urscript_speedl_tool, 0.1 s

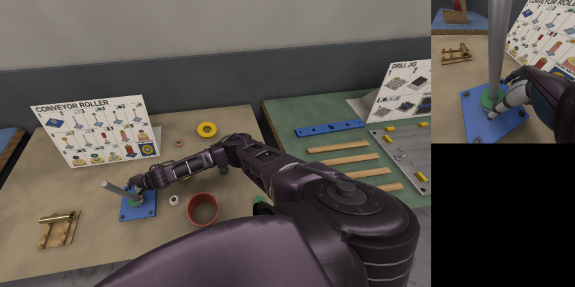R -313 616 147, -33 85 -41, -77 1 64, 45, tips 13 -1 105, 13 78 105, 5 36 63, -8 34 56, -18 33 50. Base. Camera 694, 0 85 53, 100 0 0

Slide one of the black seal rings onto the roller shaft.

speedl(in_tool([-0.147, -0.089, -0.145, -0.26, 0.02, 0.43]), a=5)
rq_move(156)
set_thumb([0.000, 0.161, 0.013])
set_index([0.010, -0.154, -0.009])
set_middle([0.000, 0.000, -0.021])
set_ring([0.001, 0.002, -0.014])
set_little([0.000, 0.000, 0.000])
set_base([0.000, 0.000, 0.00])
